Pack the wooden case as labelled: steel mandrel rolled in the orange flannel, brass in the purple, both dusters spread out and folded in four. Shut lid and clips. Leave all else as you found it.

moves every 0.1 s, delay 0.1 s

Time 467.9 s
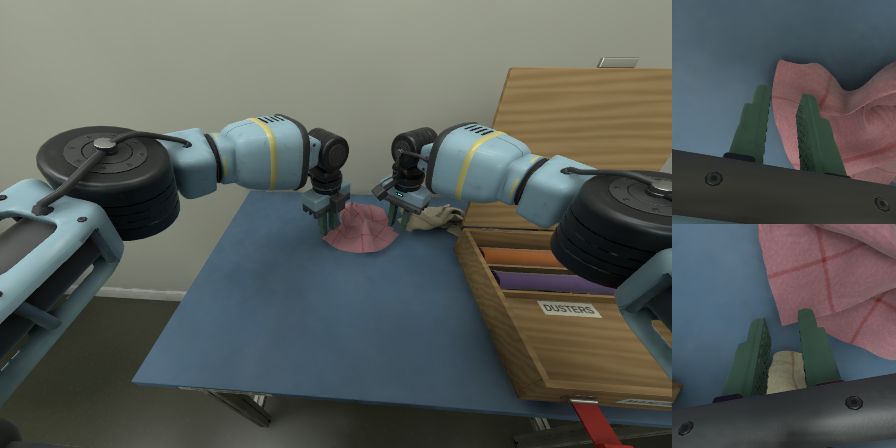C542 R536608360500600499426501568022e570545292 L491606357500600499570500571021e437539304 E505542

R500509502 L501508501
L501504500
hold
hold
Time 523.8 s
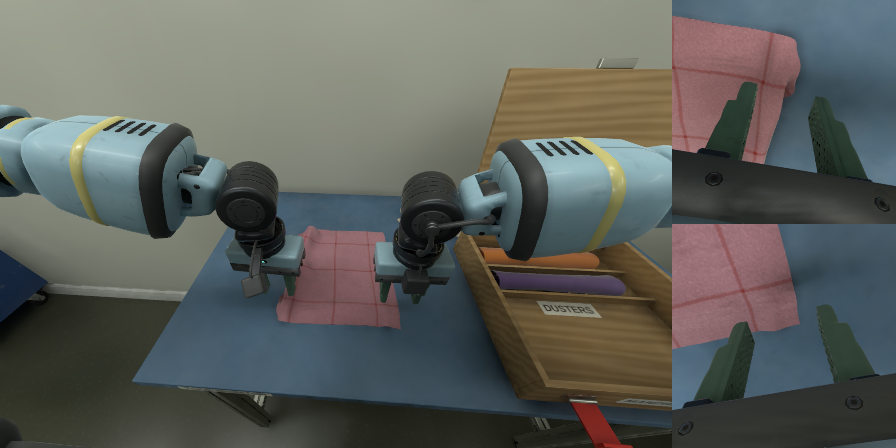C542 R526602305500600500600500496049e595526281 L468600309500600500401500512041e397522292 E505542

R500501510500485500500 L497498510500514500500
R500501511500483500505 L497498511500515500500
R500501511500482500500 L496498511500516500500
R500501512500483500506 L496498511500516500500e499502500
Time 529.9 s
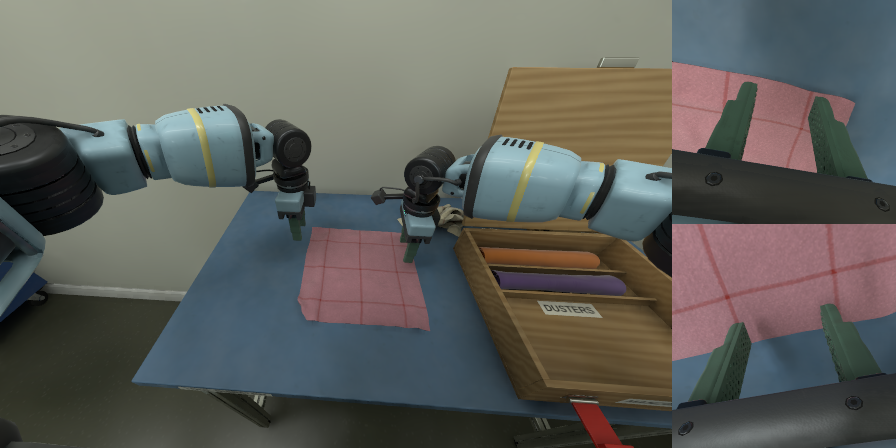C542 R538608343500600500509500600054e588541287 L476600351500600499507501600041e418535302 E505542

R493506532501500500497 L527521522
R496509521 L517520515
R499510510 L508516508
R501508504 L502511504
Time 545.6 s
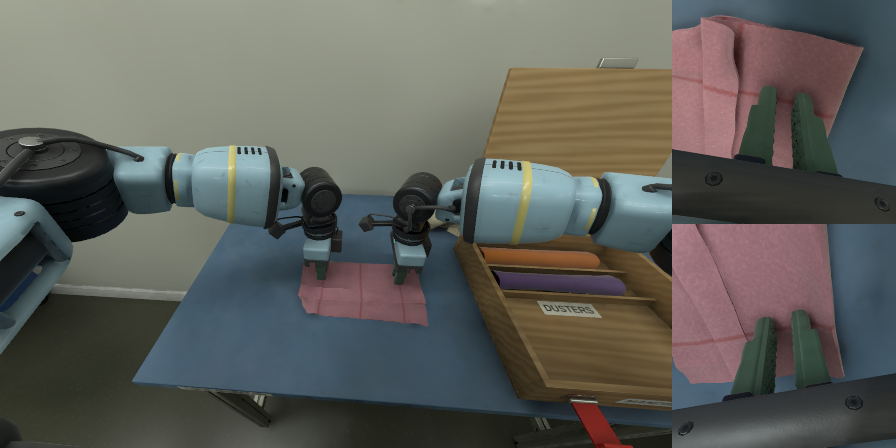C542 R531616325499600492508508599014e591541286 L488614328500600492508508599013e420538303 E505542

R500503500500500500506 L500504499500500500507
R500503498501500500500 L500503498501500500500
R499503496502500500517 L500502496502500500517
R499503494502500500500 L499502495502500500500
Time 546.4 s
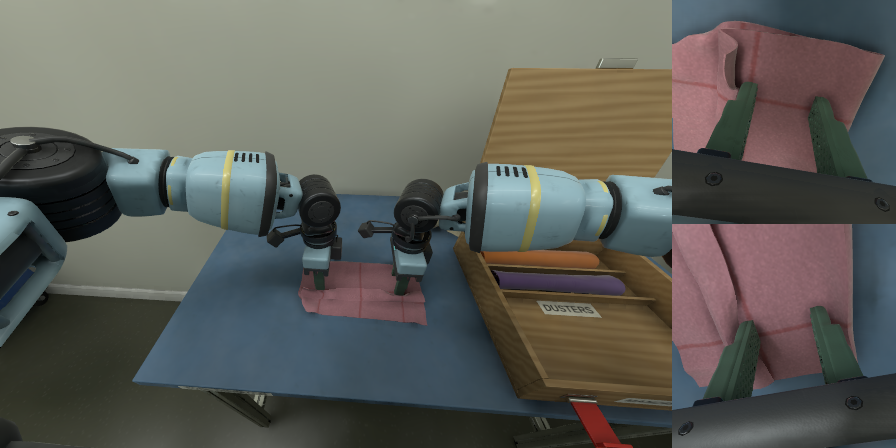C542 R531616322500600497508503600046e593540285 L488615325500600496508504600047e419538303 E505542

R500503494500500500510 L499501495500500500510
R500503493 L499501494
R501503493500500500510 L499501494500500500510e499495499
R501503493 L499501494
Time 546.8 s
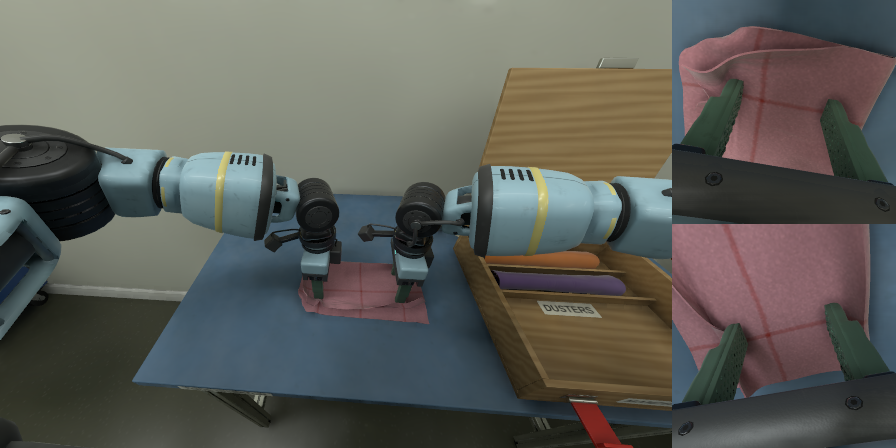C542 R531616319500600498508502600069e595540284 L487615322500600497508503600070e418537302 E505542

R500503494499500499510 L500502494500500500510
R500503493 L500501494
R500503494499500500511 L499501495500500500511
R500503493 L500501495
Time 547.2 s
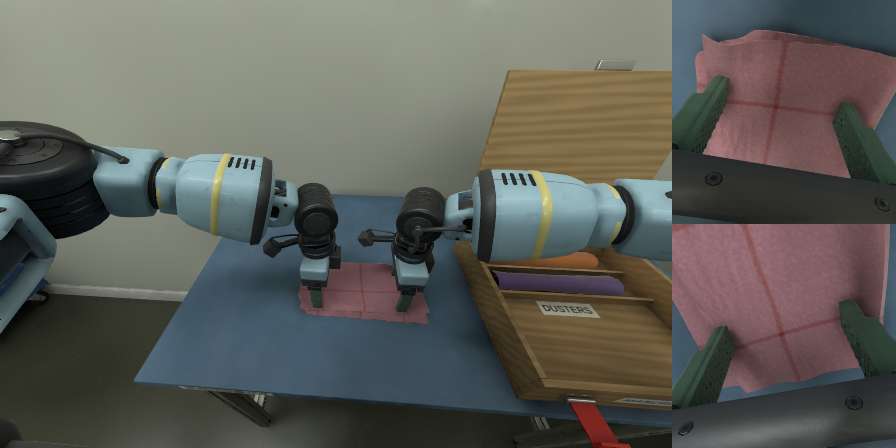C542 R531617317500600498508502600086e595540284 L487616320500600498508502600086e417537302 E505542

R500503494499500500506 L500501495499500500506
R500503494 L500501495
R500503495 L499501496
L499501497
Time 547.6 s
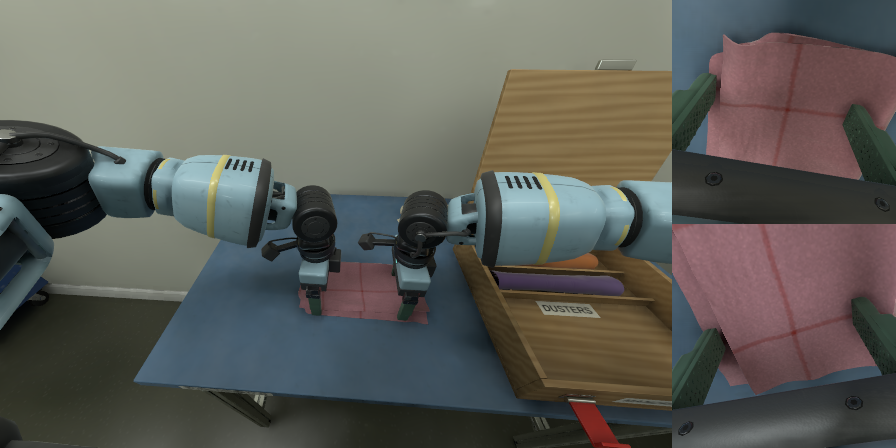C542 R531617315500600499508501600096e596539283 L487616318500600498508502600096e416536302 E505542

hold
hold
hold
R500502497 L500501499
R499502494 L500501498
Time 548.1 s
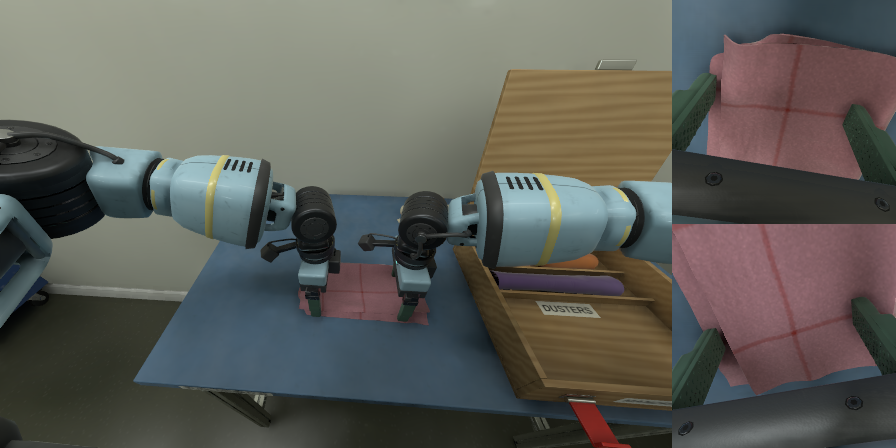C542 R530617315500600499508501600096e596539283 L487616318500600498508502600096e416536302 E505542

R499503493 L499501497
R499503493 L498501496
R499503492 L498501496
R499502493 L499501497
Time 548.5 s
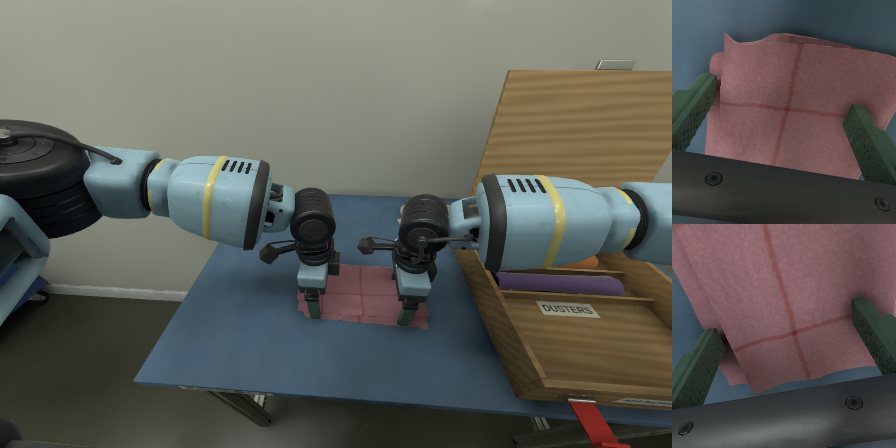C542 R530617312500600499508501600096e596539283 L487616317500600498509502600096e416536302 E505542

R499502494
L499501499
hold
R500503498
hold
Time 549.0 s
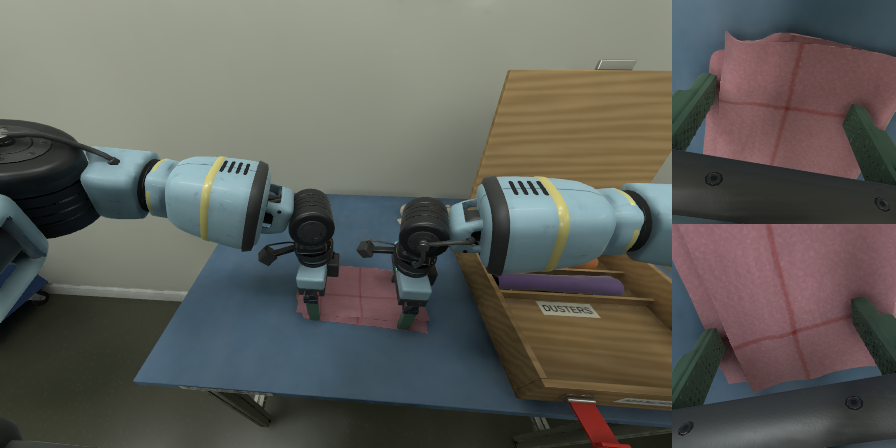C542 R530617311500600499508501600096e597539283 L486616316501600498508502600096e415536302 E505542

hold
R500499499499500500497 L500497500500500501497
R500494499499500500493 L499493500501500500504
R500489500500501500500 L498487500
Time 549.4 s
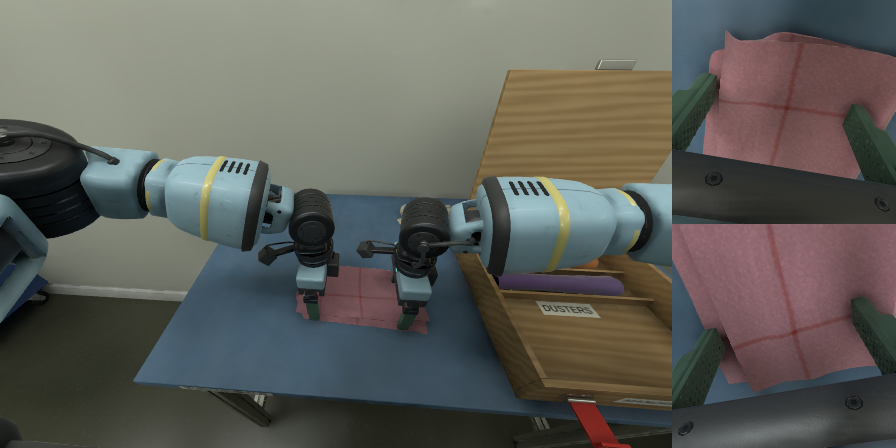C542 R530616310500600499508501600094e597539283 L486615316500600498508502600094e415536302 E505542

R500487500501502500500 L496484501502500500497
R499489500501508500500 L493485502
R498491501500514500493 L488488502500500500495
R496492503500517500500 L483489502e485493494
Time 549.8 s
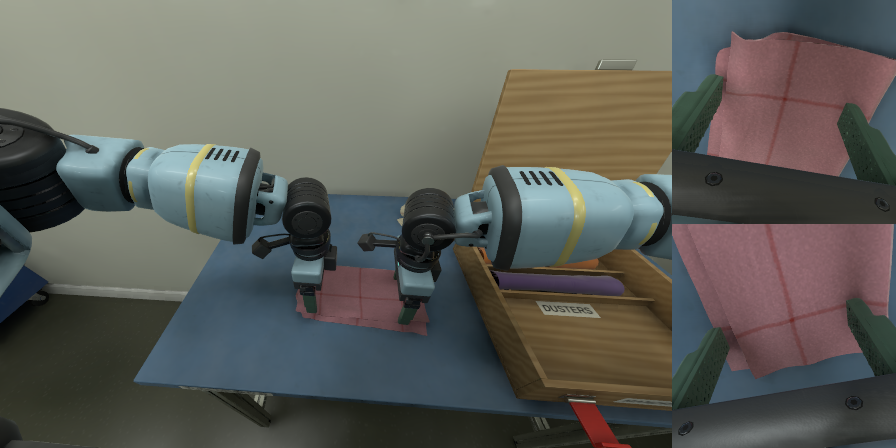C542 R530612310500600500514500599089e597536282 L484610316500600500509500600087e413532301 E505542

R494493504500517500495e494493502 L479490503500500500495e480492492
R493495503500517500500 L476490504e478493491
R492495504501518500496 L474491504500500500496
R491497504500518500500 L474494504
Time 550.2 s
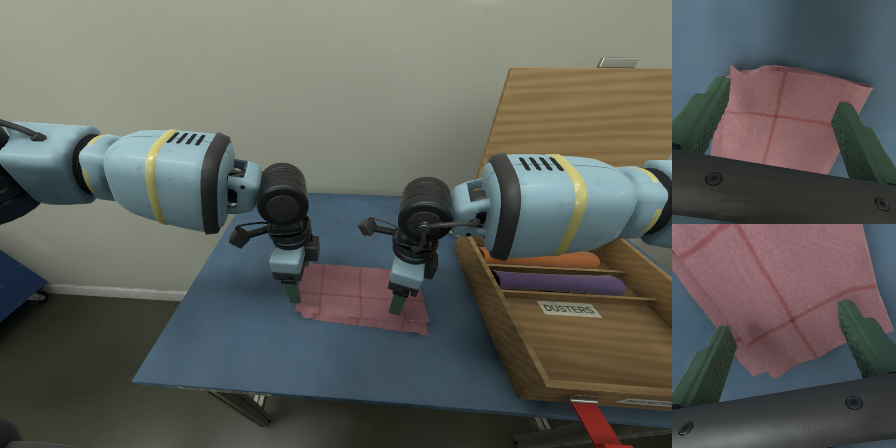C542 R527608312500600500541500591073e594533283 L474604318500600500509500600074e402529296 E505542

R491497504500517500495 L476494504500500500495
R491499504500517500500 L480494503
R492500503501517500497 L483494502500500500497
R492500503500518500500 L485495503
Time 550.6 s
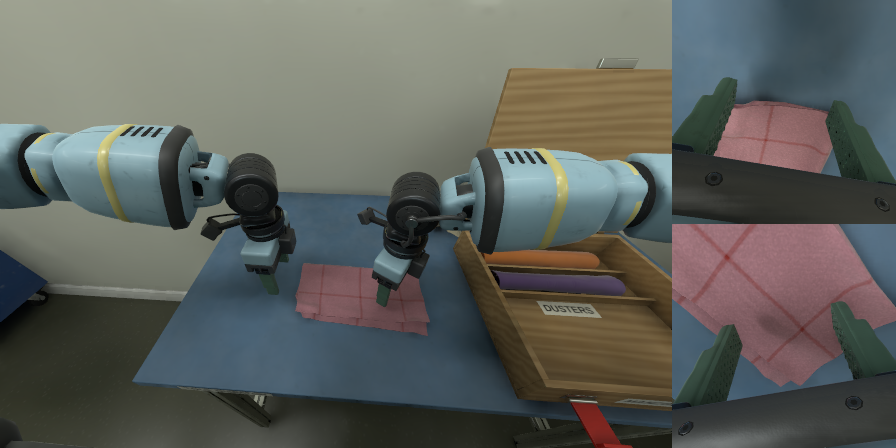C542 R523607313500600500561500579068e591533284 L466602319501600500509500600068e395529293 E505542

R491500503500518500496 L486495503500500501497
R491501503500517500500 L487496502
R491501502501517500496 L488496502500500500497e493495494
R490501502501517500500e489496503 L489496502e493495494
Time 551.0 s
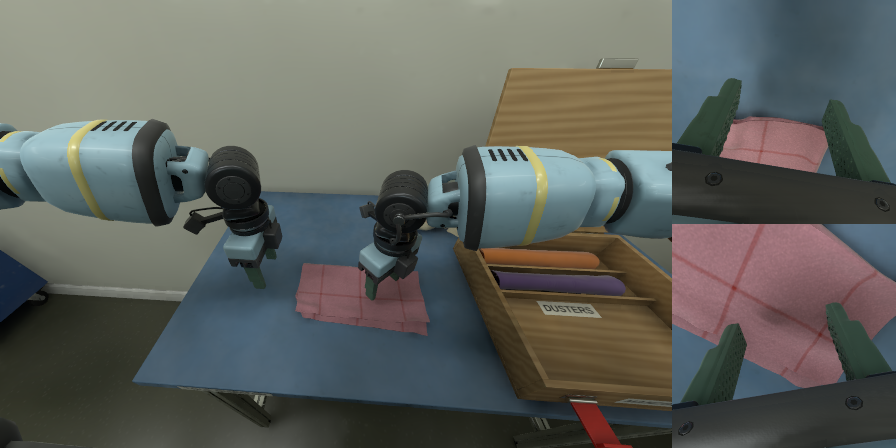C542 R520607314500600500580500560061e588533286 L459599320500600500509500600062e390529290 E505542

R490501503500517500497e488496503 L489496502500500500496e493499495
R490502503500517500500 L489497502
R491503503500518500496 L490497502500499500497
R491503502500518500500 L491497502
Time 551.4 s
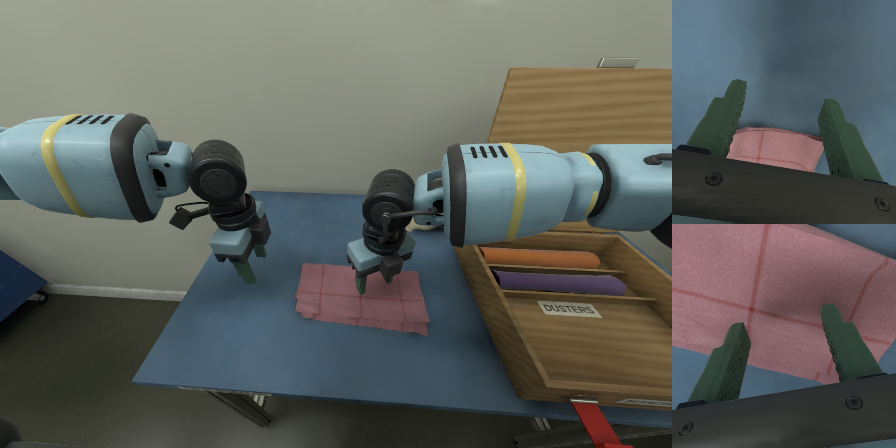C542 R515607315500600500593500537054e583531287 L455597321500600500509500600055e387527288 E505542

R491503502500517500497 L491497501500500500497
R491503502501517500500 L491497501
R492504502501516500500 L491498501
R494508501500514500500 L492498501
